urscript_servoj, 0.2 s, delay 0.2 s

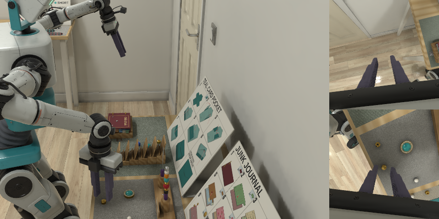R joints 58 122 -87 130 -93 61 -31, 185 -494 39, 0 0 -100, 64 -77 0, 36. L joints 86 53 -65 103 -96 93 23, 527 238 229, 31 -14 -94, -42 -91 0, 36. Torso joints 340. Base. Camera -60 -1413 865, 39 79 -48, 90 -43 2
servoj([1.0160, 2.1370, -1.5171, 2.2689, -1.6179, 1.0632, -0.5363]) # right
rq_move(184) # right
servoj([1.5051, 0.9167, -1.1372, 1.7942, -1.6733, 1.6314, 0.4065]) # left
rq_move(183) # left
set_torso([0.340])
set_base([0.000, 0.000, 0.0000])

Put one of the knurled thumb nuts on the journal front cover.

servoj([1.0225, 2.0879, -1.6047, 2.2469, -1.6936, 1.0027, -0.4981]) # right
servoj([1.5035, 0.9179, -1.1377, 1.7957, -1.6745, 1.6294, 0.4067]) # left
